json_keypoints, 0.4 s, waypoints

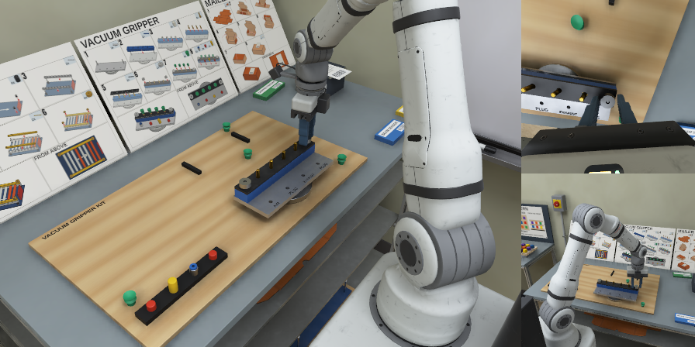R 469 -250 88, 0 0 -100, 26 -97 0, 32. Base. Camera -35 549 680, 50 -62 -60, -78 -63 1
{"arm": {"points": [468.6, -250.3, 208.0, 462.1, -225.3, 88.0, 475.5, -275.2, 88.0]}, "base": [0.0, 0.0, 0.000]}

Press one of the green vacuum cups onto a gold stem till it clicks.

{"arm": {"points": [469.0, -250.4, 207.5, 445.0, -241.0, 87.5, 493.2, -259.7, 87.6]}}
